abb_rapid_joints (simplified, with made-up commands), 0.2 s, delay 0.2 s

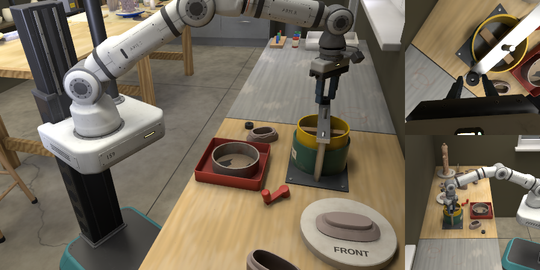R joints -39 55 50 0 76 56, 619 450 171, 0 0 -100, -30 -95 0, 44. Torso joints 481. Base. Camera 960 -452 594, -60 62 -51, 75 66 -6
MoveAbsJ [-38.9,54.9,49.6,-0.1,75.5,56.2], v10, fine, tool0;
g_MoveTo 43.7;
Set_torso [480.9];
Set_base [0.0,0.0,0.0];

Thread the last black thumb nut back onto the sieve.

MoveAbsJ [-39.7,50.3,53.4,-0.1,76.3,56.1], v150, fine, tool0;
g_MoveTo 46.7;
